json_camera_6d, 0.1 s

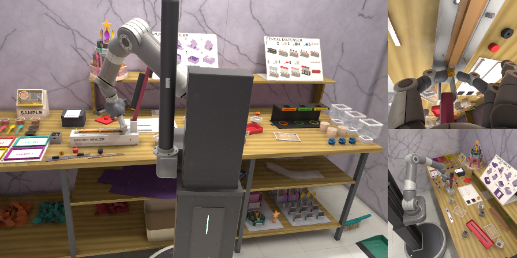R -369 -9 1591, 16 77 62, -42 -51 75, 17, tips 0 -22 158, 30 113 166, 0 19 161, -30 113 166. Base. Camera 739, 7 -91 -40
{"arm": {"position": [-0.369, -0.009, 1.591], "rotation": [-0.893, 0.381, -0.242, -0.422, -0.515, 0.747], "gripper": 0.017, "thumb": [0.000, -0.022, 0.158], "index": [0.030, 0.113, 0.166], "middle": [0.000, 0.019, 0.161], "ring": [-0.030, 0.113, 0.166]}, "base": [0.000, 0.000, 0.000]}

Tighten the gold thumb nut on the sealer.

{"arm": {"position": [-0.369, -0.009, 1.589], "rotation": [-0.649, 0.525, -0.550, -0.760, -0.430, 0.486], "gripper": 0.017, "thumb": [0.000, -0.021, 0.158], "index": [0.030, 0.119, 0.161], "middle": [0.000, 0.019, 0.161], "ring": [-0.030, 0.119, 0.161]}, "base": [0.000, 0.000, 0.000]}
